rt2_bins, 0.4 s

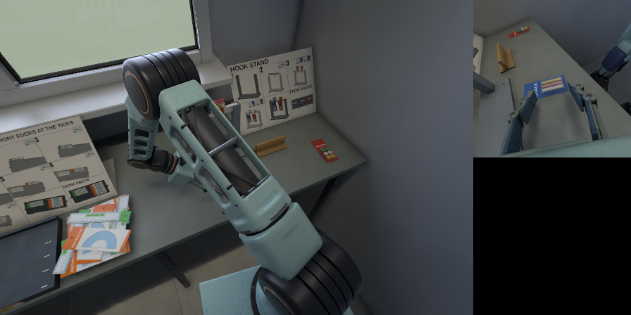R 439 59 59, -9 -75 -65, -99 12 0, 74. Base. Camera -6 115 732, 61 -17 -77, -26 -96 0

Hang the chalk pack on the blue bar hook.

0 128 125 125 128 128 128 84 128 128 128
